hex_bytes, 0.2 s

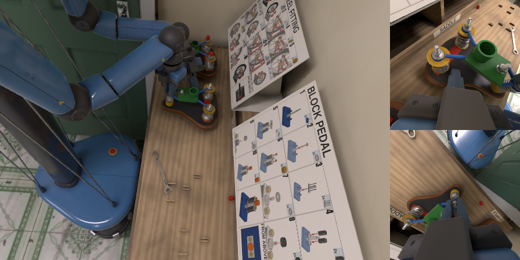R -9 740 611, 0 100 0, -81 0 59, 14. L 91 799 659, 35 68 -65, -88 1 -47, 0. Base. Camera 865, 9 85 52, 99 -11 0

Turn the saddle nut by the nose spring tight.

8028027F68007FC817B1E800800800800800800FF2800800800
